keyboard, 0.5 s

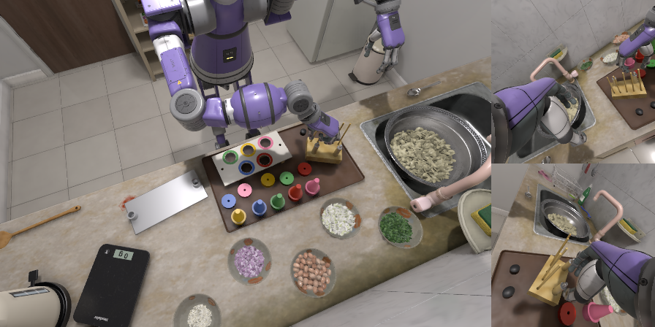R 235 721 444, 0 100 0, 98 0 -20, 35, tips 15 22 125, 24 72 125, 6 71 125, -10 40 66. L 404 588 649, 0 100 0, -40 0 92, 60, tips 15 -9 124, 24 -85 126, 6 -85 125, -10 -40 66. Base. Camera 855, -2 90 44, 100 2 0

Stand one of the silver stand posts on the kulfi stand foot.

R> f12 s1
